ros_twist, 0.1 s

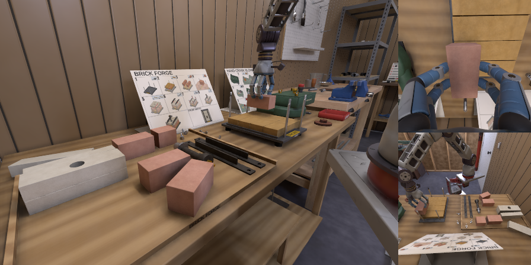R 500 -615 971, 0 0 -100, 50 87 0, 50, tips 18 -34 146, 18 32 146, -18 32 146, -18 -34 146. Base. Camera 501 288 1096, 30 -89 -34, -95 -32 -1

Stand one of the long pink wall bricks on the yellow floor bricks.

twist: {linear: {x: 0.002, y: -0.005, z: -0.086}, angular: {x: 0.00, y: 0.00, z: 0.00}}
gripper: {position: 0.036}
thumb: {thumb_x: 0.000, thumb_y: 0.000, thumb_z: 0.000}
index: {index_x: 0.000, index_y: 0.000, index_z: 0.000}
middle: {middle_x: 0.000, middle_y: 0.000, middle_z: 0.000}
ring: {ring_x: 0.000, ring_y: 0.000, ring_z: 0.000}
cmd_vel: {linear: {x: 0.000, y: 0.000}, angular: {z: 0.00}}
